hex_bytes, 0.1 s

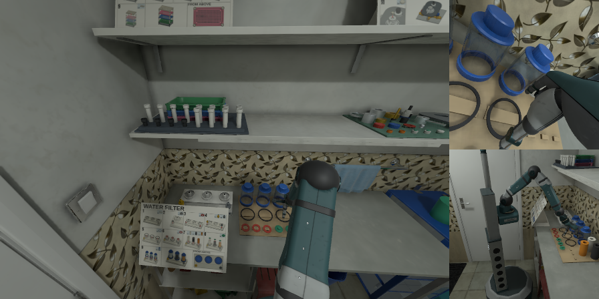R 361 761 598, 0 100 0, 42 1 91, 66, tips 15 -9 124, 15 101 125, 7 43 74. Base. Camera 847, 0 50 86, 100 0 0

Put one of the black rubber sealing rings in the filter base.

7F680E82B8088088094DE800800800800800800800800800800800800
